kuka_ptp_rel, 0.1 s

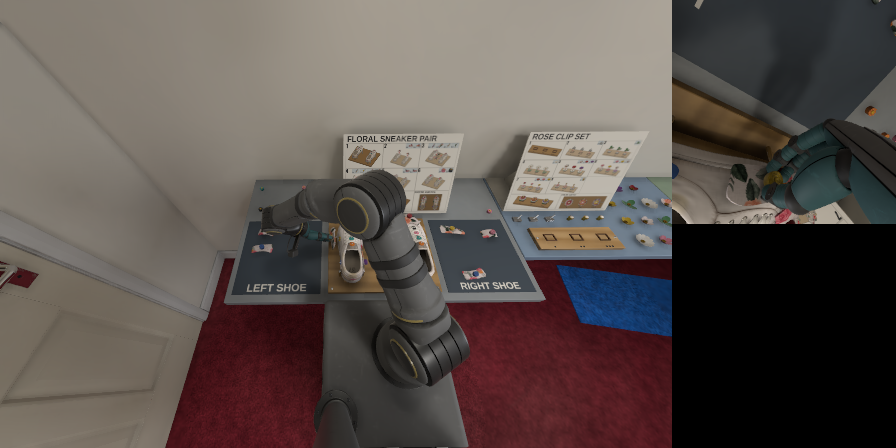R joints -29 42 24 100 -56 69 11, 386 184 900, 3 -92 -40, 49 36 -79, 10, tips 12 27 105, 21 49 106, 5 50 105. Torso joints 575. Base. Head 0 56. Camera 11 160 1535, 56 0 -83, 0 -100 0

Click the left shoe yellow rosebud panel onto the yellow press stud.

PTP_REL {A1 -0.02, A2 -0.30, A3 -0.50, A4 0.85, A5 -0.55, A6 -0.55, A7 1.43}
GRIP(0.0)
